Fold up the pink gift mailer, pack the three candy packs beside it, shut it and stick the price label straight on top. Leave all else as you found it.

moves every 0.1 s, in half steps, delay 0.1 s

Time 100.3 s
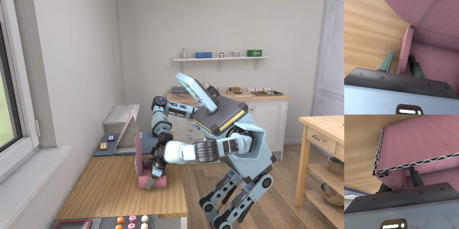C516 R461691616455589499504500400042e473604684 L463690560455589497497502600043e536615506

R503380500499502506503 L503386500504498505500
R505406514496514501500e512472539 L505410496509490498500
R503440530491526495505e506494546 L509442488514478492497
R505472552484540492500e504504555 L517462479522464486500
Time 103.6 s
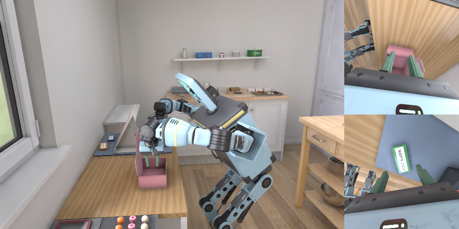C516 R474666697500600501435499576075e515626760 L473647535498597526400499497037e548601501

hold
R498538501
R498574501 L502500499
R498582501
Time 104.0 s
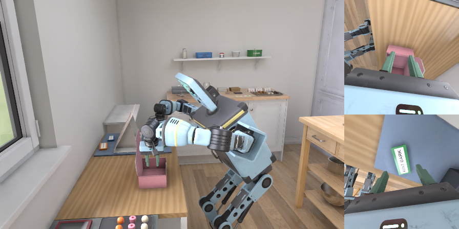C516 R474672697500600501435499576075e516626761 L473647535498597526400499497037e548601501

R498574501
R498564501500498500500
R500554500
R500530500
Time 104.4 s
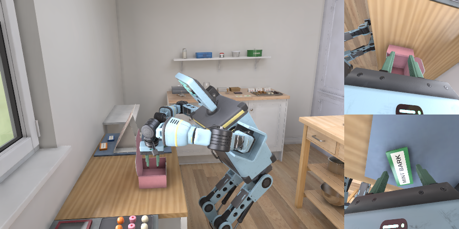C516 R474688697501600501435500576075e517629761 L473647535498597526400499497037e548601501

R500510500
hold
R500500500500500500472
hold
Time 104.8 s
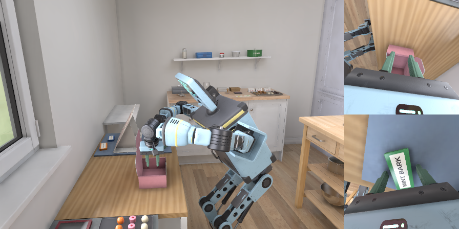C516 R474690697500600501435500576074e516630761 L473647535498597526400499497037e548601501

hold
hold
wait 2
R500496500
R500476500
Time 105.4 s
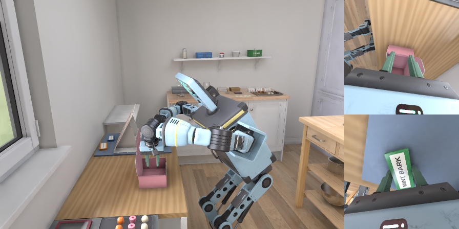C516 R474690697500600501435500576051e516630761 L473647535498597526400499497037e548601501

R500452500
R502442499
R502448499
R500468500500500500500
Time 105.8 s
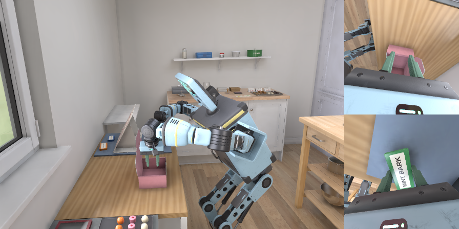C516 R474682697500600501435500576051e517629761 L473647535498597526400499497037e548601501

hold
hold
hold
R498462491500498500500
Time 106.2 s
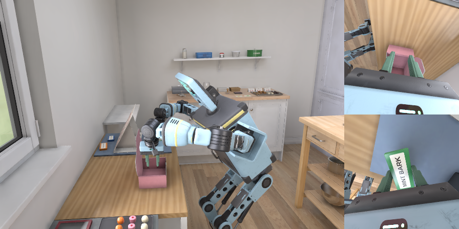C516 R474678697500600501435500576051e517628761 L473647535498597526400499497037e548601501

R499428476500496500500
R497442441500488500500
R496474410500478500500e424454448
R495494392500474500500e416448434
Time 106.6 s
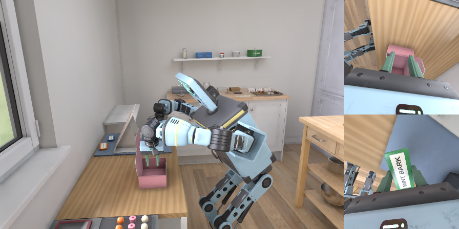C516 R473667688500600501429500571051e510624757 L473647535498597526400499497037e548601501

R496498387500474500500
R496500387500472500500
R495502385500472500500
R495502385497474500500
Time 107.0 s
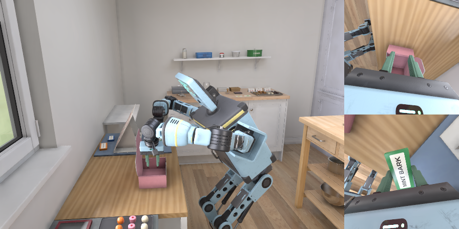C516 R473666663500600502416499555051e491614740 L473647535498597526400499497037e548601501

R495500385497472500500e443474400
R496500387500472500500
R496498387500474500500 L500500500
R495500385498474501500
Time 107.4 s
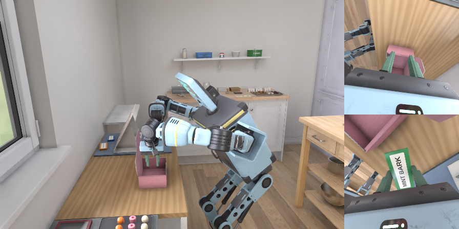C516 R472667637501600501407500536051e478609717 L473647535498597526400499497037e548601501

R494500388498474501500
R495500385498472501500e483494384
R495500385500472500500
R495498385500472500500
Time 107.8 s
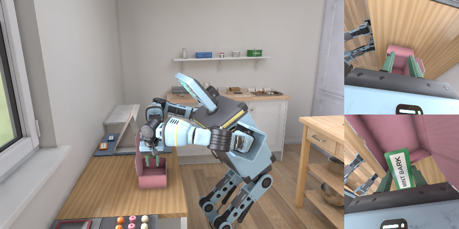C516 R471667612500600501401500516051e472608692 L473647535498597526400499497037e548601501

R494502391498474501500
R494518414498480501500
R496536440498486501500
R495558468498492501500
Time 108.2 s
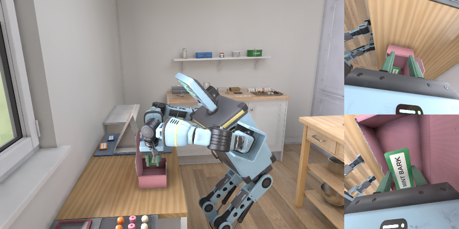C516 R471670590501600501400501499051e473610669 L473647535498597526400499497037e548601501

R497576490
R498582501e495536496
R500578503
R498558501
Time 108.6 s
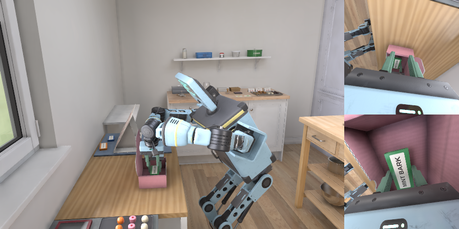C516 R471686588500600501400500496051e472618664 L473647535498597526400499497037e548601501

R498538501500500500511
R498516501
hold
R501502502
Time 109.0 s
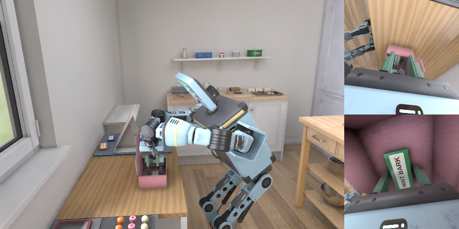C516 R470693588500600500400500496062e472623664 L473647535498597526400499497037e548601501

hold
hold
R500454500 L521498458500490500505
R500406500 L542496417500478500511
R505388496 L553494398500474500500
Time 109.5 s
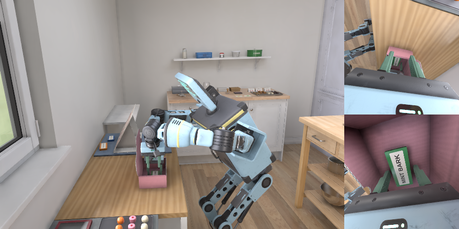C516 R470686588500600500400500496062e472621664 L476647529497597525400499491047e551601499

R513398500500498500503 L551494400500474500505
R536426507500494500500 L548496405500474500500e565510470
R565456513502490499505e507462509 L548496405500476500506
R589476517502488499500 L549494404500476500500e554526476
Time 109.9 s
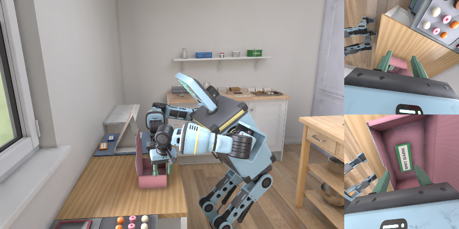C516 R476667589500600500400500493070e473610666 L487646507492597525404499472058e566604491

R594488520500488500500 L550496401500474500505
R559498515500492500500 L548498402500474500500
R521498504 L548494402500476500506
L549496404500476500500
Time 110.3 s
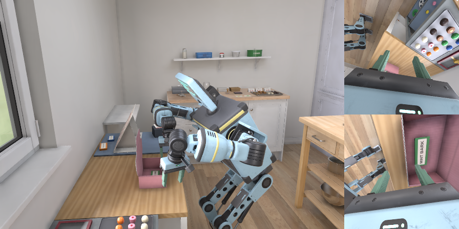C516 R492664593500600500401500486070e474605668 L498644485487596523411499454069e578609486

L550496401500474500505
L550496401499474498500
L548496402499474498506e520502500
L548494402498474501500e512494499
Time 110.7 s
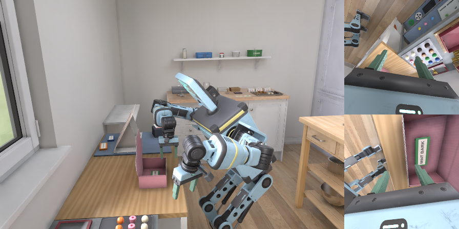C516 R492664592500600501401500486070e474605668 L510643464483596520422499438080e585612485

L547494410498478501500
L528498445499486498500
L508500481
hold
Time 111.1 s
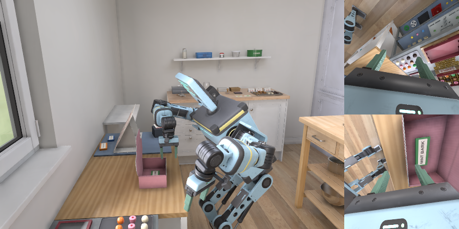C516 R492664592500600501401500486070e474605668 L518642448480596517431499427080e587612485

hold
R500500500
hold
R500496500 L498496501
R500482500e494510499 L498480501500500503500e498506497
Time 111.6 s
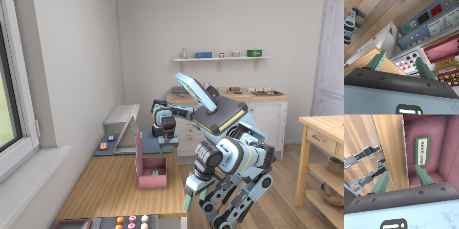C516 R492664592500600501401500486070e474605668 L518642448480597517431499427080e586612485

R500462500e494508499 L501462502e494500495
R500452500e498496497 L503454500e486490498
R500454500e500492497 L500454500e480484500
R500458500e502490496 L498458501e483482501
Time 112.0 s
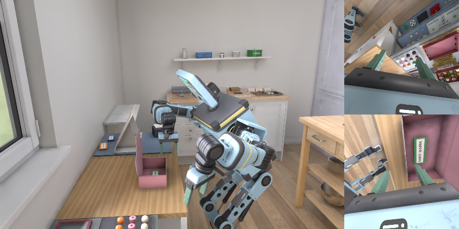C516 R492657592500600500401500486070e474606667 L518635449479596517431498427080e585611484

R499466498e502490496 L497466500e488480501
R500482500e502498496 L499482498e492484499
R500498500e500508497 L500498500500500497500e494500502
Re499512498
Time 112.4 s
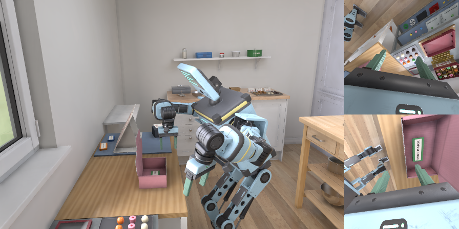C516 R492649592500600500401500486070e474604667 L517627449479596517431498427080e582607485

hold
hold
L500498500
hold
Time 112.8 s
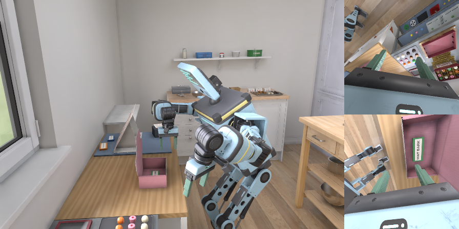C516 R492650592500600501401500486070e474606667 L517628449480597517431499427080e581608485

Re500498500 Le506490501
Le511482501
hold
Le508482501
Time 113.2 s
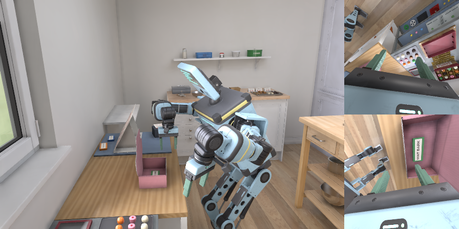C516 R492650592500600501401500486070e474605667 L517628449480597517431499427080e582606485

hold
Le506482501
L500500500e507482502
Le507482502
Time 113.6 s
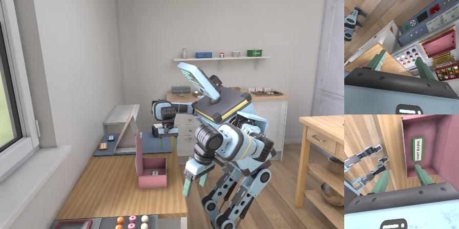C516 R492650592500600501401500486070e474605667 L517628449481597517431499427080e584602485

Le507484502
Le508484504
Le505482504
Le506482505
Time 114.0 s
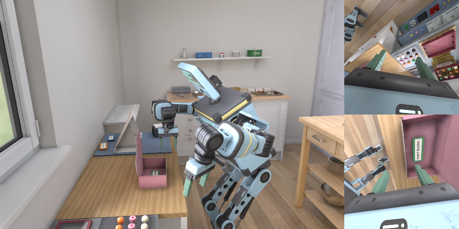C516 R492650592500600501401500486070e474605667 L517628449480597517431499427080e585598485

L500498500
Le504484505
hold
hold
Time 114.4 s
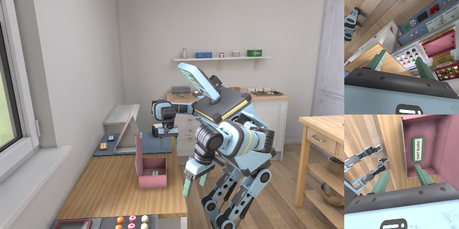C516 R492650592500600501401500486070e474605667 L517628449480597517431499427080e586595486

hold
hold
B500500498
B501498489
B502495477
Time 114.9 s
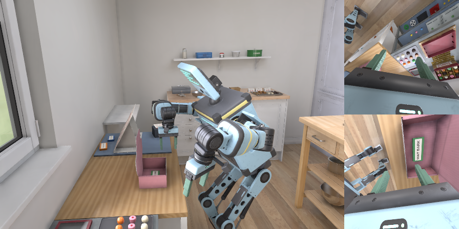C516 R492650593500600501401500486070e474605667 L517628449480597517431499427080e586594486

B502493465
L497498502 B503490454
B503488445
B504487438
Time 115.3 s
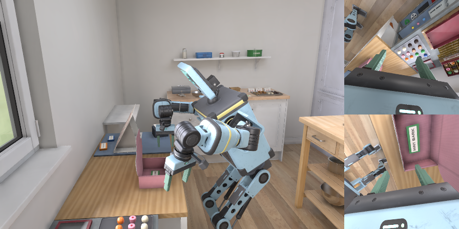C516 R486650605500600501400500496070e476605681 L497628459482597519424499435080e569594490

B504486431
B504485427
B504484425
B504484424
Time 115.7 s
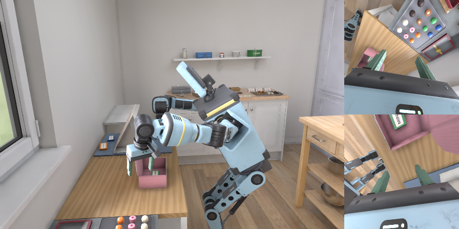C516 R480650633500600500401500517070e485605709 L460628488487597522412499452080e537594503

B504485426
B504486430
B504487435
B504488442
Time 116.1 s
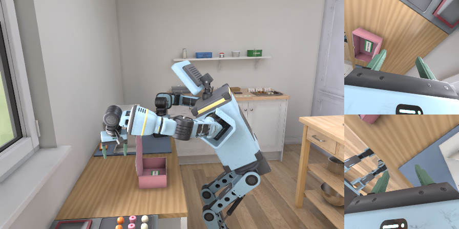C516 R479650664500600500408500539070e502605737 L427628527492597525404499473080e506594525

B503490451
B502492461
L500500497501500502500 B502494472
B501497485
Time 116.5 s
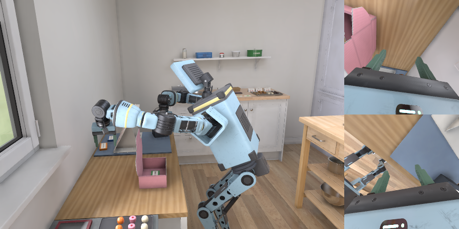C516 R483650685500600500415500552070e517605753 L411628558496597525401499488080e487594543

B501499494
B502499491
B504498480
B506496467
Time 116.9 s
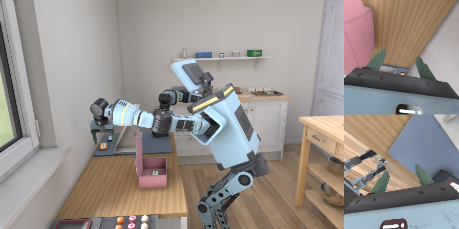C516 R484650689500600500417500556070e520605757 L407628565496596526400498492080e483594548

B508495456
L500500503 B510494447
B512493438
R500500500 B513492431
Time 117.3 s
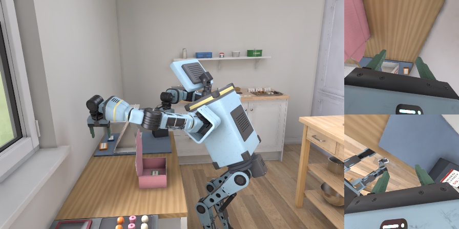C516 R487650705500600500425500566070e532605767 L395628592500596526400498505080e469594564

B513491427
B513490426
B514490425
B513491427
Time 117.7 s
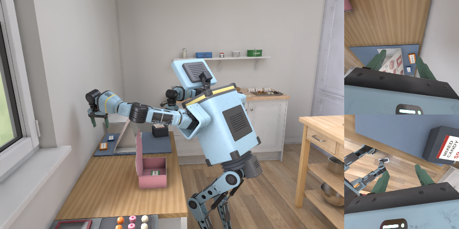C516 R498650731501600500441500581070e555605782 L383628641506596526404499527080e448594598

B513492430
B512493436
B510494443
B508494452
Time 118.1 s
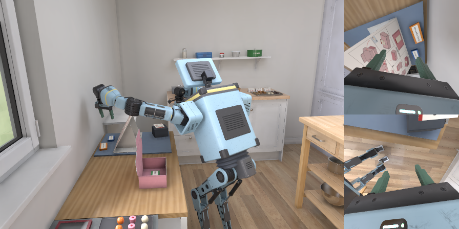C516 R513650754500600500460500592070e580605791 L381628691511597524412499547080e436594635

B507495462
B505497474
B503499486
hold
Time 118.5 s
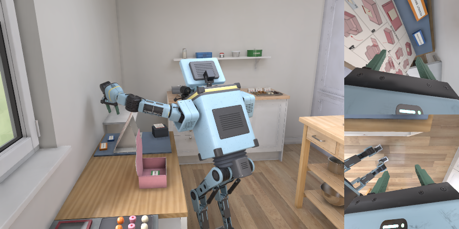C516 R524650765500600500471500596070e595605794 L386628718514597522418499557080e433594656

hold
hold
hold
hold
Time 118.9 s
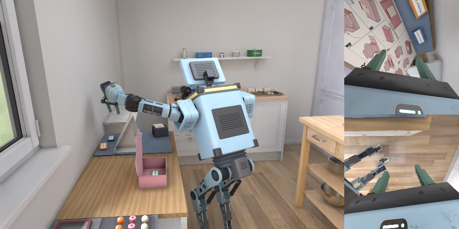C516 R524650765501600500472500596070e595605794 L386628719514596522418498558080e433594657

hold
hold
L483532478503478498500
L464562457506456498500
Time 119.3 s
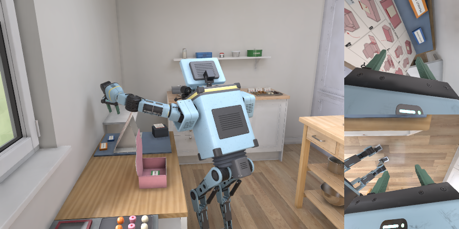C516 R524650766501600500472500596070e595605794 L385628719513596523417498556080e433594657

L456576446508448497500
L457574447508448497500e499554443
L458572449506448498500e502550448
L458570452507450499500
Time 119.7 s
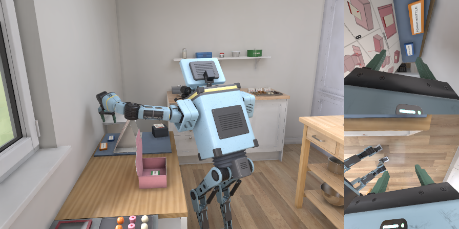C516 R524650766501600500472500596070e595605794 L376645708505595532402498520080e432605644

L460568458507456499500
L463566463506462498500
L464562470504466499500
L467556477504472499500
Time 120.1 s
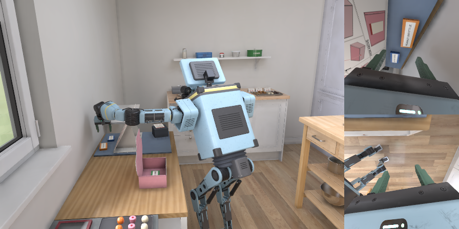C516 R524650766501600500472500596070e595605794 L367660698495593536401499487080e434612636

L480534488503484500500
L495510496500494500500
hold
hold
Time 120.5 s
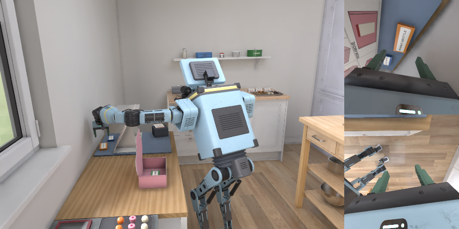C516 R524650766501600500472500596070e595605794 L364666696491593536403500476080e434614635

L500500500
hold
L500520500
L500556500500502500500
L499578498
